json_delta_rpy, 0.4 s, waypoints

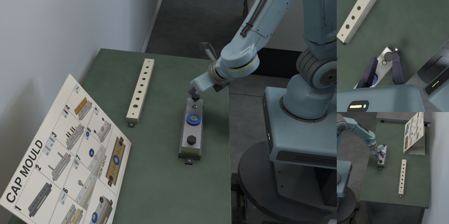R 437 143 106, 44 -38 -81, -64 -77 1, 35. Camera 470 983 724, 6 -75 -66, -99 -12 5

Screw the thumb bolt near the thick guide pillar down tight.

{"arm": {"position": {"x": 3.8, "y": -5.0, "z": -2.8}, "rotation": {"roll": 16.3, "pitch": 18.2, "yaw": 10.7}}}
